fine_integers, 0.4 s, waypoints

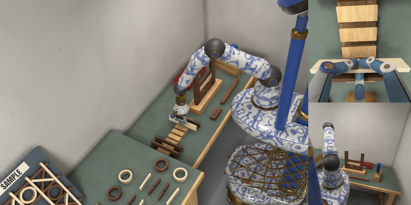R 464 234 54, 0 9 -100, 84 -54 -5, 7, tips 0 -12 145, 8 2 143, -13 8 147. Base. Camera -239 1207 1395, 49 -53 -69, -82 -55 -15
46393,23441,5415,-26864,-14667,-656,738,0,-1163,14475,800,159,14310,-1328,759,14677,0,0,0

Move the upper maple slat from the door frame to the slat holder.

46394,23125,4623,-26937,-14686,-677,0,0,-806,14306,115,429,14100,-178,-16,14014,7,9,4
